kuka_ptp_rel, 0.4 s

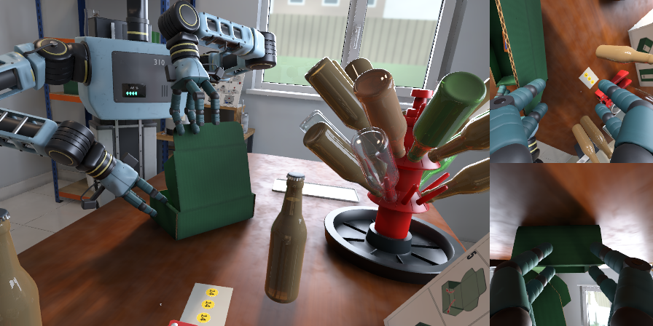R joints 51 64 -70 112 -71 52 29, 410 -111 818, -1 73 -69, -100 -1 1, 46, tips 19 -31 131, 19 31 131, -19 32 131, -19 -31 131. L joints 105 9 -87 89 -99 92 81, 496 -44 1012, 40 1 -92, 92 2 40, 66, tips 18 41 131, 19 -41 131, -19 -41 131, -19 42 131. Torso joints 620. Base. Camera 1085 -387 1136, -74 61 -29, 61 79 7

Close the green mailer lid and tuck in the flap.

R: PTP_REL {A1 0.00, A2 -0.06, A3 0.01, A4 -0.10, A5 0.02, A6 0.04, A7 -0.03}
R: GRIP(47.3)
R: SET_middle({middle_x 0.0, middle_y -1.1, middle_z -1.1})
L: PTP_REL {A1 -2.86, A2 0.86, A3 -2.64, A4 15.58, A5 -2.62, A6 0.03, A7 14.86}
L: GRIP(67.0)
